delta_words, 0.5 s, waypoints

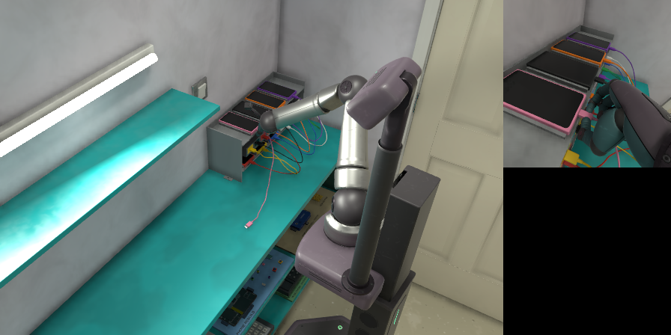R 46 1178 1628, -37 88 29, 49 -8 87, 1, tips 18 35 106, 18 57 108, 7 45 63, -10 43 56, -22 42 51. Base. Camera 2165, 1 64 77, 100 -1 0

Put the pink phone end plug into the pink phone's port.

R left 1 up 1 tipaway 1 ccw 3 tipright 1 open 4t500497500i499503500m500500500r500500500l500500500 B500500500
